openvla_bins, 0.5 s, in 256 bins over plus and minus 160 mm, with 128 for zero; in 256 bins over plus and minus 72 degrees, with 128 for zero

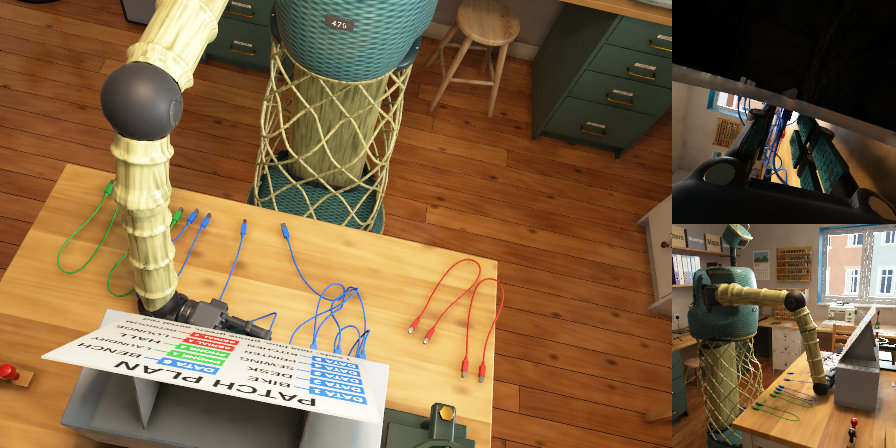R -160 249 1094, 93 36 -7, -12 49 86, 30. Base. Camera 1146, 12 -49 -86

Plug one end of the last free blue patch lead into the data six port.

118 123 129 128 128 130 69 128 128 128
